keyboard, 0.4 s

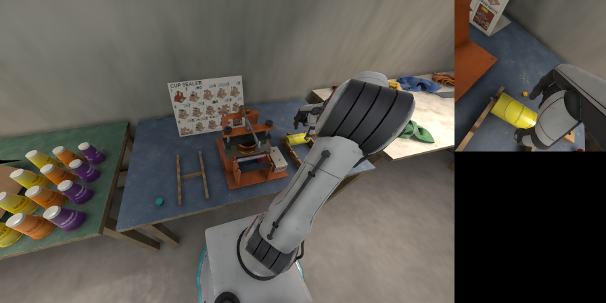R 402 560 609, 2 99 -11, -24 11 96, 49, tips 21 18 177, 22 114 178, 9 62 106, -14 57 94, -30 55 85. Base. Head -15 50. Camera 658, 0 77 64, 100 0 0

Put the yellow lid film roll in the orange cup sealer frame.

> f10 s1
